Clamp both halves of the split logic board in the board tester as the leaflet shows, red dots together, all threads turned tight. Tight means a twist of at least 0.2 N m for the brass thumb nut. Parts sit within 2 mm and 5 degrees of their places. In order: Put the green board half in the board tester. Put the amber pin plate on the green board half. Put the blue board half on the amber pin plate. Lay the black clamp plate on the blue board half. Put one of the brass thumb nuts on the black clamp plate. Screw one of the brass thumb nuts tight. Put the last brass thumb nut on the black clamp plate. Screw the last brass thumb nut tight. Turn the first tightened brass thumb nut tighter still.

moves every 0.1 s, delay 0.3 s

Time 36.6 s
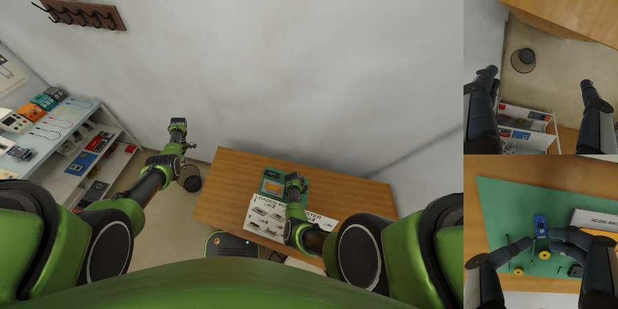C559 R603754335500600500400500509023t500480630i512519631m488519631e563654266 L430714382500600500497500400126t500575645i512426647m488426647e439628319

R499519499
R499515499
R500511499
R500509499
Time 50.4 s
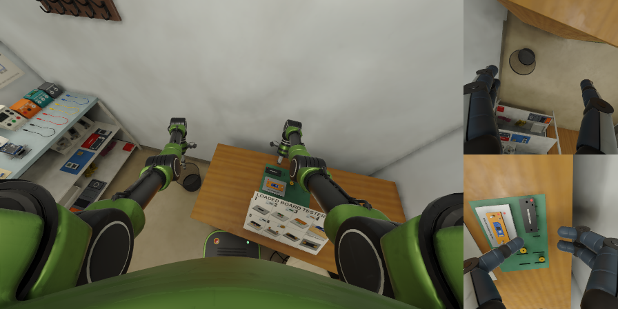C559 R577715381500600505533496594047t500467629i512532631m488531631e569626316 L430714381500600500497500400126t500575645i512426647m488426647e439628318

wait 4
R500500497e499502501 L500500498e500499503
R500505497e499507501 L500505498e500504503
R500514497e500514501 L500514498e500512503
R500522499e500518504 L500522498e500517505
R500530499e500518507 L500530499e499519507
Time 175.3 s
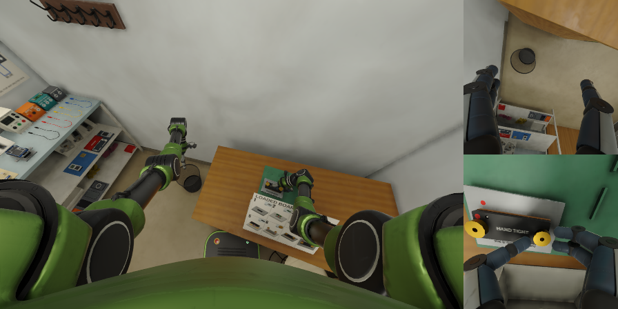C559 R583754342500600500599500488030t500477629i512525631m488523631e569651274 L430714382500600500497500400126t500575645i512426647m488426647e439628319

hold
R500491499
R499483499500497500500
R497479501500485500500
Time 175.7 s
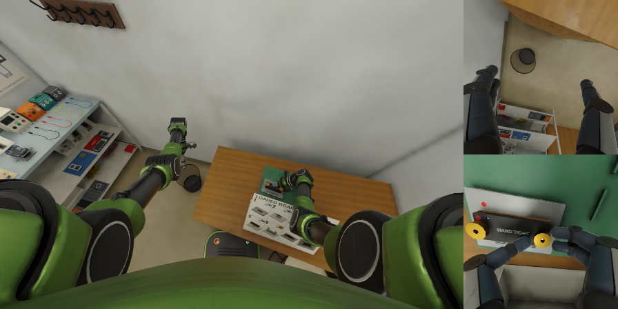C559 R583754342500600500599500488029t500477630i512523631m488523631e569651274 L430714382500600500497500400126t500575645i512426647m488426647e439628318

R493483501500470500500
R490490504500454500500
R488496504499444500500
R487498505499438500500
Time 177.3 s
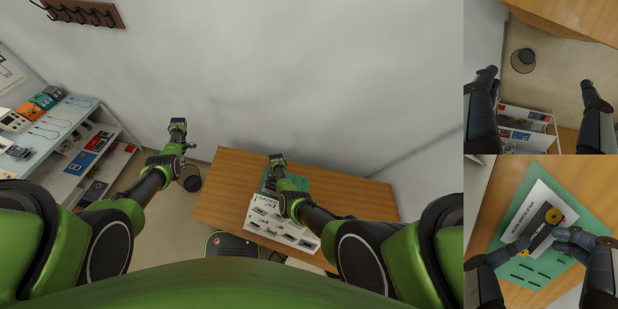C559 R570748347499600500446499584029t500477630i512523631m488523631e558647287 L430714381500600500497500400126t500575645i512426647m488426647e439628318

R488500503501443499500
R490500503500453500500
R493500501500466500500
R497500500501481500500
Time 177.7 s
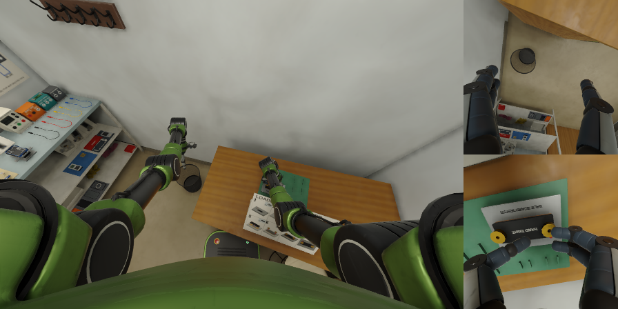C559 R565748349500600500403500526029t500477630i512523631m488523631e555651277 L430714382500600500497500400126t500575645i512426647m488426647e439628318

hold
R500500499501498500500
hold
hold
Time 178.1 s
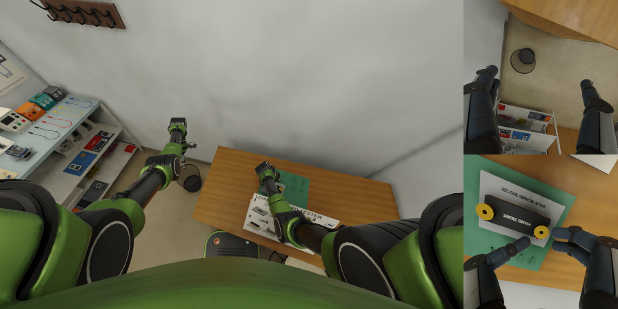C559 R563749350500600500401500487029t500477630i512523631m488523631e554653271 L430714382500600500497500400126t500575645i512426647m488426647e439628318

hold
R500499499
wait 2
R500501499 L501501498
R500506499e500506503 L501505498e500504503
R500510500e500511503 L500509498e500509503
R500510499e500512502 L500510499e500511502
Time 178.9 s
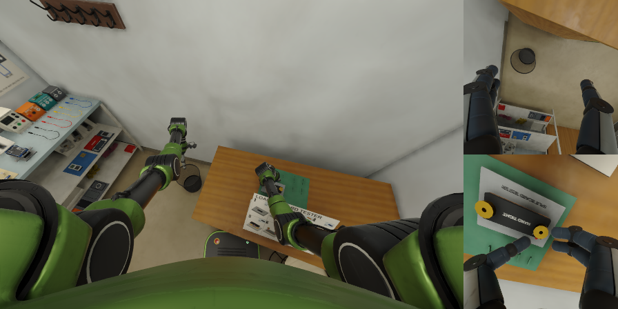C559 R563749350500600500401500486029t500477630i512523631m488523631e554653271 L430714382500600500497500400126t500575645i512426647m488426647e439628318

L500505499
hold
hold
hold
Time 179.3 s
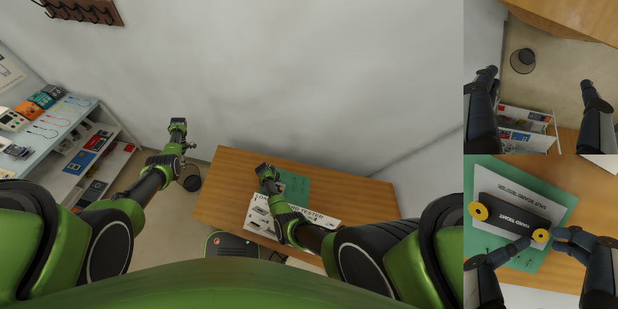C559 R563748350500600500401500486029t500477630i512523631m488523631e554653271 L430714382500600500497500400126t500575645i512426647m488426647e439628318

hold
hold
R501502500
R502505500t500502500i500497500m500497500
R502506500t500503499i500498500m500498500
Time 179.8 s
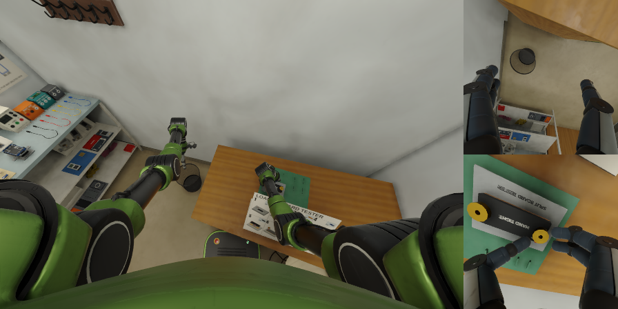C559 R563748350500600500401500486029t500477630i512523631m488523631e554653271 L430714382500600500497500400126t500575645i512426647m488426647e439628318

R501505500t500503500i500497500m500497500
Rt500505500i500495500m500495500
Rt500505500m500495500
Rt500505500i500495500m500495500
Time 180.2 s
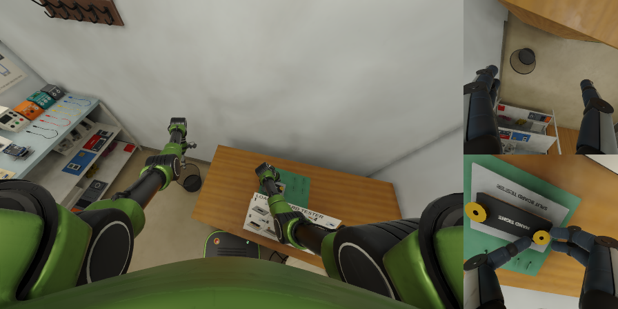C559 R563750350500600500401500486025t500479629i512521630m488521631e554652272 L430714382500600500497500400126t500575645i512426647m488426647e439628318

Rt500499500i500501500m500495500
Rt500499500m500495500
Rt500505498i500496499m500498499
Rt500511494i500492496m500494496
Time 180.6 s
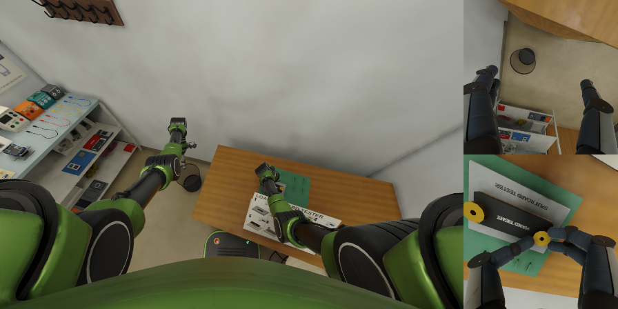C559 R563750351500600500401500486018t500482630i512518631m488515631e554652273 L430714382500600500497500400126t500575645i512426647m488426647e439628318

Rt500515491i500489495m500491494
Rt500511494i500491496m500492495
R501500498500502500500t500508497m500491495
R500500498500513501500i500489495m500490494
R500500498500526501500t500508496
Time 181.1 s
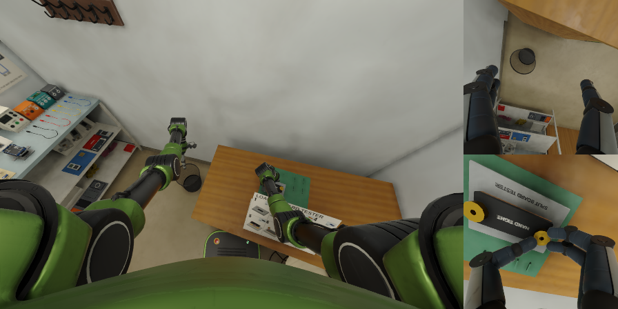C559 R563750351500600500401500486013t500486627i512518631m488515631e554652273 L430714382500600500497500400126t500575645i512426647m488426647e439628318

R500501498500541501500t500509496i500489494
R500501498499551500500i500488493m500489493
R500501497499557500500t500510495
R500501497499559500500
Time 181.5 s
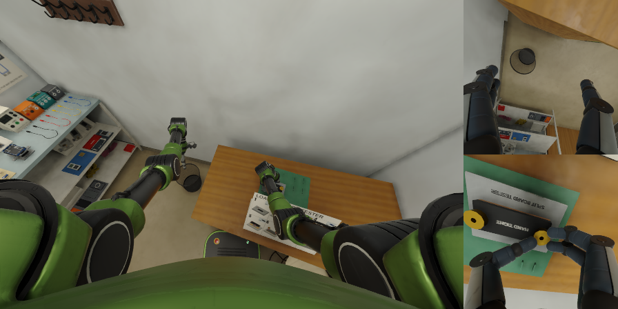C559 R563750351500600501401500511013t500486627i512517631m488515631e554651278 L430714382500600500497500400126t500575645i512426647m488426647e439628318

R500501497500560500500
R499501498500560501500i500487492m500488492
R499501498500560501500
R499501498500559501500
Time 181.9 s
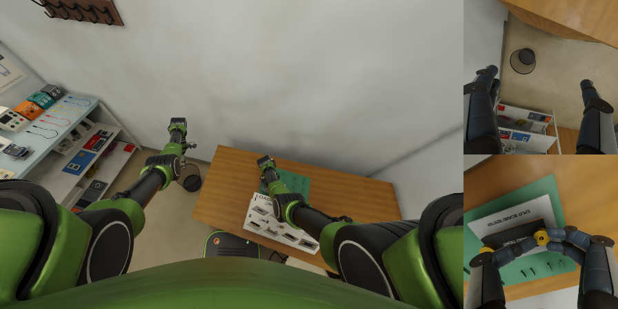C559 R563750350500600500429500570013t500486627i512517631m488515631e555645291 L430714382500600500497500400126t500575645i512426647m488426647e439628318

R498500498500553500500
R498500499500544500500
R498500499500529501500
R498500499500515501500
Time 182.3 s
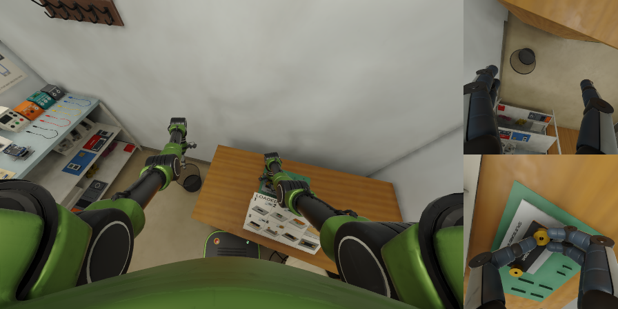C559 R563750350500600500489500599013t500486627i512517631m488515631e559640300 L430714382500600500497500400126t500575645i512426647m488426647e439628319

hold
hold
hold
R498500499501511500500t500510497i500487492
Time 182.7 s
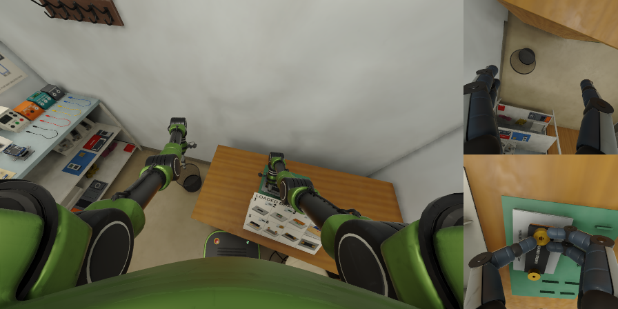C559 R563750350500600499514501599013t500486627i512517631m488515631e561640301 L430714382500600500497500400126t500575645i512426647m488426647e439628318

R498500499501522500500
R498500500501530500500
R498501500501531500500
R498501500501522500500
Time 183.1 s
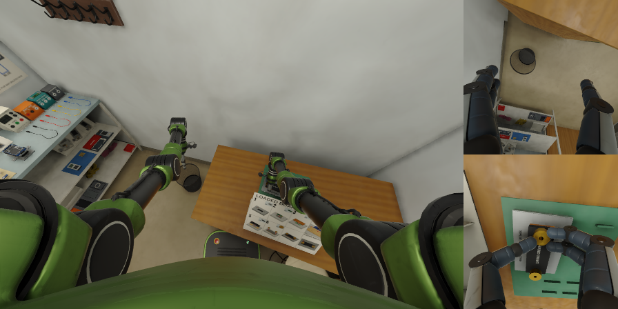C559 R563750350500600499523501597013t500486627i512517631m488515631e561640300 L430714382500600500497500400126t500575645i512426647m488426647e439628318

hold
hold
hold
R498501500501512500500
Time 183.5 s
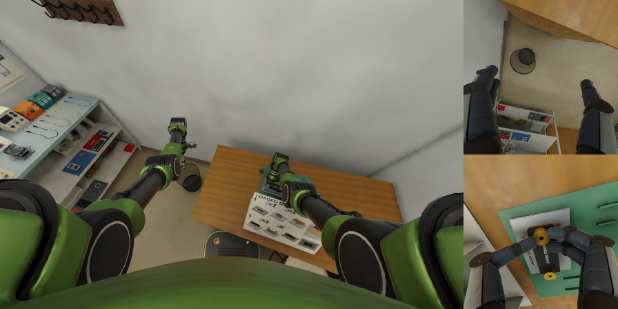C559 R563750350500600499549501587013t500486628i512517631m488515631e563642298 L430714382500600500497500400126t500575645i512426647m488426647e439628319

R498501500501522500500t500509497i500486491m500487491
R498501500501531499500
R498501500500531499500
R498501501500523500500
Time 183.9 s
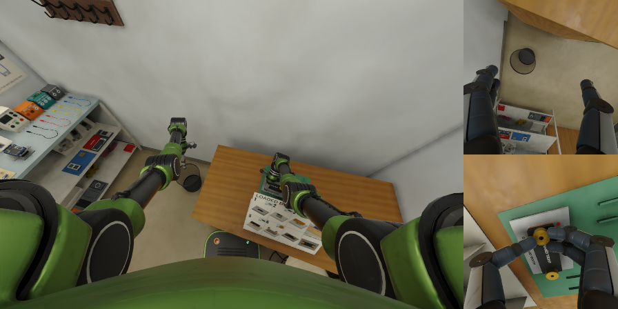C559 R563750350499600500557501582013t500486628i512517631m488515631e564643296 L430714382500600500497500400126t500575645i512426647m488426647e439628319

R498501501
R498501501501505500500
hold
hold
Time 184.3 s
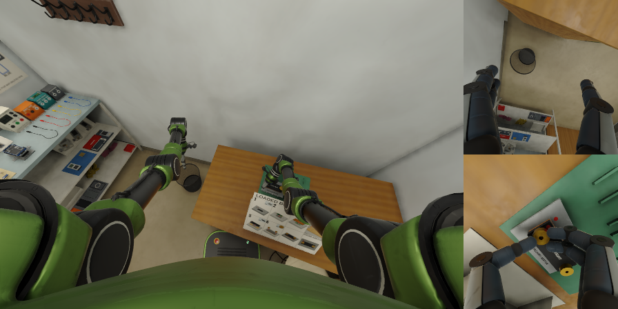C559 R563750350499600499577501563013t500486628i512517631m488515631e564645292 L430714382500600500497500400126t500575645i512426647m488426647e439628319

R498501501501512499500
R498501501501522499500
R498501501501531499500
R498501501501531499500
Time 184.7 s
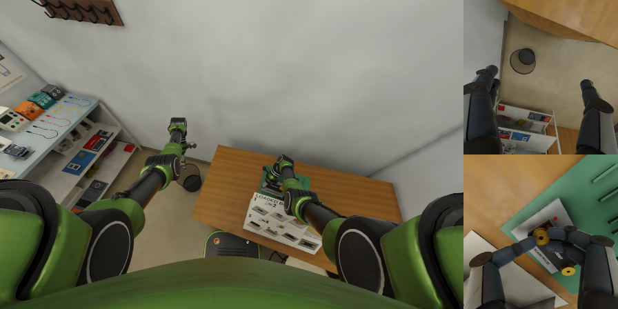C559 R563750350499600499579501561013t500486628i512517631m488515631e564645291 L430714382500600500497500400126t500575645i512426647m488426647e439628319

R498501501501523499500
Rt500508498
hold
hold
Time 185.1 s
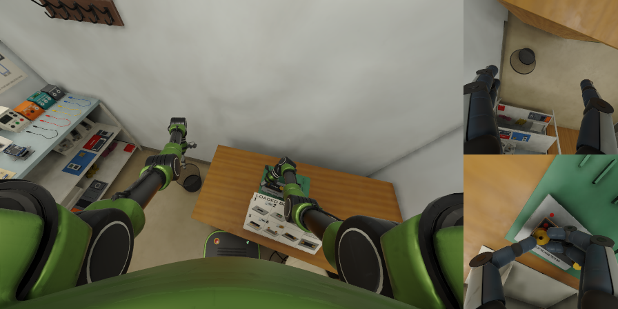C559 R562750350499600499595501533013t500486628i512517631m488515631e564648284 L430714382500600500497500400126t500575645i512426647m488426647e439628319

R499501501500512500500
R499502502500523499500
R499502502500531499500
R499502502501531499500
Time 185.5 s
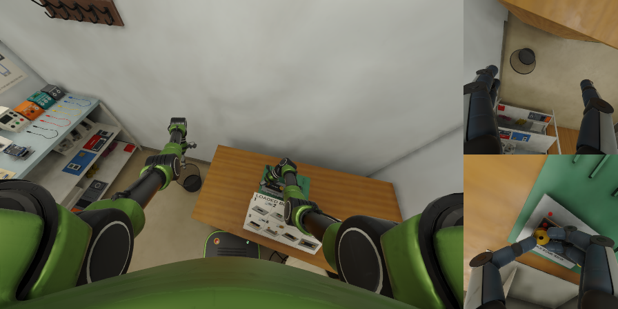C559 R562750350499600499596501527013t500486628i512517631m488514630e564649283 L430714382500600500497500400126t500575645i512426647m488426647e439628319

R499502502501523499500i500485490
hold
hold
hold
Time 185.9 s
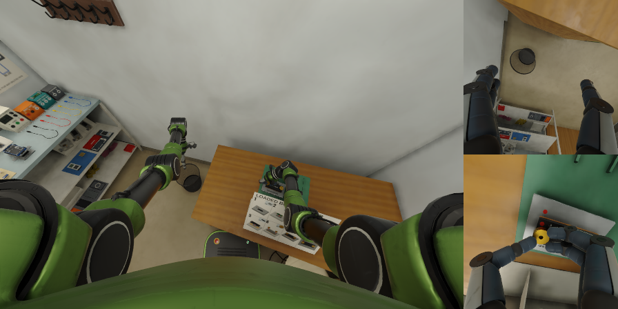C559 R562750350499600500600501495013t500486628i512517631m488514630e563651277 L430713382500600500497500400126t500575645i512426647m488426647e439628319

hold
Rt500504499i500492495m500493496
Rt500501500i500499500m500499500
Rt500498500i500502500m500501500
Rt500497500i500503500m500503500
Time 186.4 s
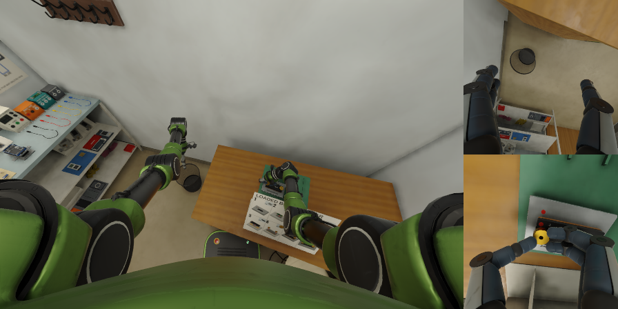C559 R562750350499600500600501492013t500486628i512517631m488514630e563651276 L430714382500600500497500400126t500575645i512426647m488426647e439628319

Rt500495501i500504500m500504500
Rt500491502i500505500m500506500
Rt500491503i500503500m500507501
Rt500494502m500505501
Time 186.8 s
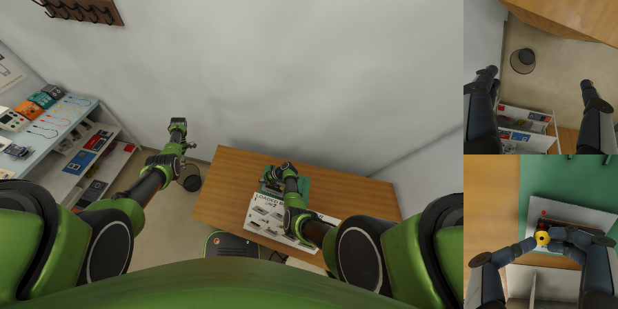C559 R562751350500600500600500491017t500484627i512520631m488517630e563651276 L430714382500600500497500400126t500575645i512426647m488426647e439628319

Rt500498501m500502501
R500499499
hold
hold
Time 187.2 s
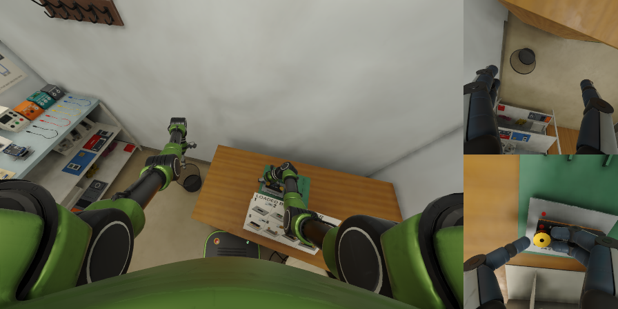C559 R562751350500600500600500491030t500476630i512523631m488523630e563651275 L430714382500600500497500400126t500575645i512426647m488426647e439628318

R500491499
R501483499
R505473498
R513468497t500496500i500504500m500504500
R528468495t500488504i500513504m500512504
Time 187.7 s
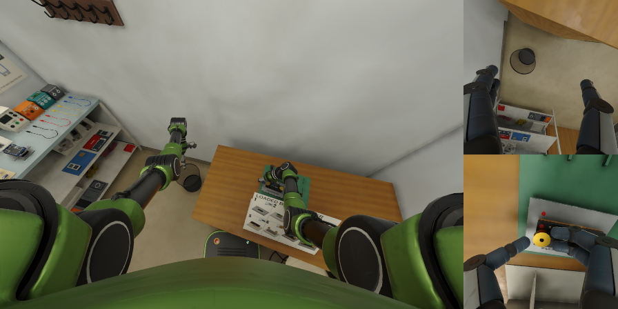C559 R562749350500600500600500491030t500476630i512523631m488523631e563652274 L430714382500600500497500400126t500575645i512426647m488426647e439628318

R543471492t500480515i500516513m500516513
R555475490
R560477489
R562477489t500498502i500505503m500504503
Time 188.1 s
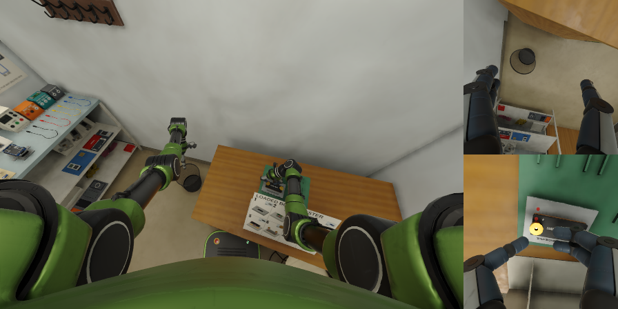C559 R568739349500600500600500491045t500469632i512530634m488530634e564653269 L430714382500600500497500400126t500575645i512426647m488426647e439628318

R562476489m500503502
R561476490
R557479490
R545483492
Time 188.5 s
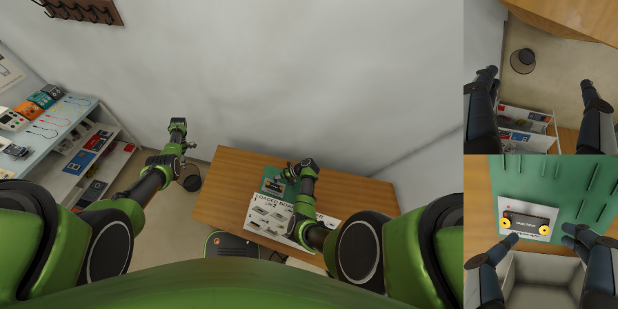C559 R588731346499600500600501491069t500456644i512541644m488541644e568652270 L430714382500600500497500400126t500575645i512426647m488426647e439628318

R532488493
R518492496
hold
hold
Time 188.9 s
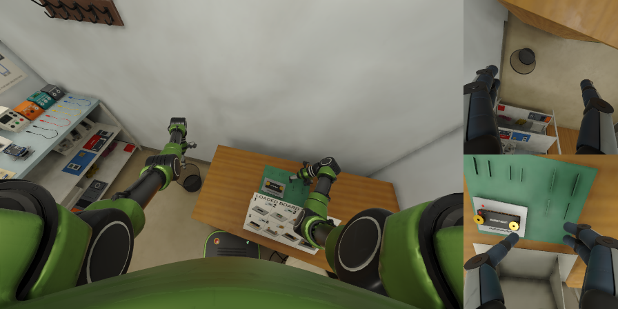C559 R606724343499600500600501491070t500456644i512543645m488543645e575651273 L430714382500600500497500400126t500575645i512426647m488426647e439628318

hold
hold
hold
hold
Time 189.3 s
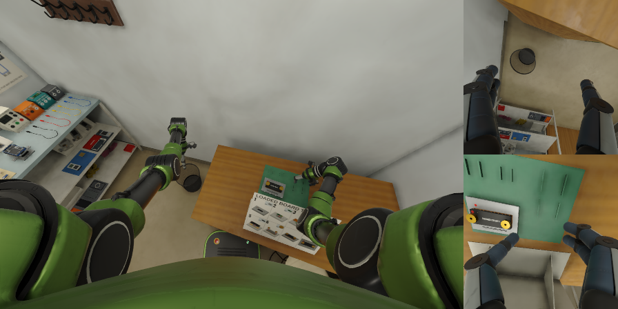C559 R610723342500600500600500491070t500456644i512543645m488543645e576650273 L430714382500600500497500400126t500575645i512426647m488426647e439628318

hold
hold
hold
hold
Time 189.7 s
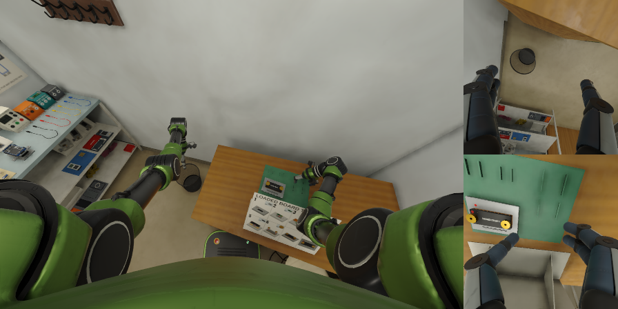C559 R610723342500600500600500491070t500456644i512543645m488543645e576650273 L430714382500600500497500400126t500575645i512426647m488426647e439628318

hold
hold
hold
hold
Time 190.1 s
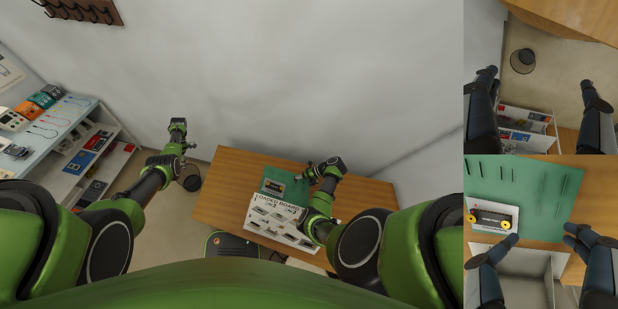C559 R610723342500600500600500491070t500456644i512543645m488543645e576650273 L430714382500600500497500400126t500575645i512426647m488426647e439628318

done
